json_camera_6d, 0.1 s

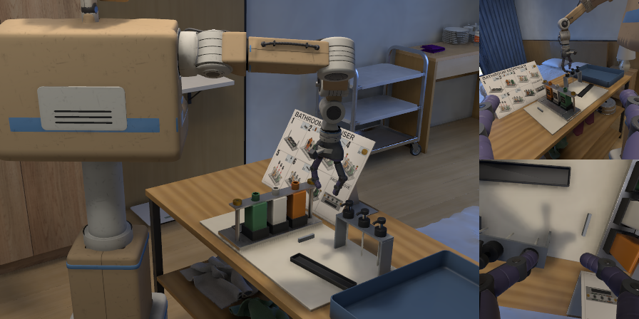R 252 80 1807, -1 93 38, -68 -28 67, 45, tips 0 -31 146, 0 31 147. L -488 -188 1868, 99 12 -11, -16 43 -89, 126, tips 0 75 146, 0 -74 147. Base. Camera 1784, 0 -93 -37
{"right": {"position": [0.252, 0.080, 1.807], "rotation": [-0.730, 0.252, -0.635, -0.684, -0.278, 0.675], "gripper": 0.045, "thumb": [0.000, -0.031, 0.146], "index": [0.000, 0.031, 0.147]}, "left": {"position": [-0.488, -0.188, 1.868], "rotation": [0.059, -0.895, -0.443, -0.156, 0.430, -0.889], "gripper": 0.126, "thumb": [0.000, 0.075, 0.146], "index": [0.000, -0.074, 0.147]}, "base": [0.000, 0.000, 0.000]}

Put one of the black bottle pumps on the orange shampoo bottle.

{"right": {"position": [0.299, 0.085, 1.803], "rotation": [-0.607, 0.296, -0.737, -0.795, -0.225, 0.564], "gripper": 0.046, "thumb": [0.000, -0.032, 0.146], "index": [0.000, 0.031, 0.146]}, "left": {"position": [-0.487, -0.188, 1.867], "rotation": [0.059, -0.894, -0.443, -0.156, 0.430, -0.889], "gripper": 0.126, "thumb": [0.000, 0.075, 0.146], "index": [0.000, -0.074, 0.147]}, "base": [0.000, 0.000, 0.000]}
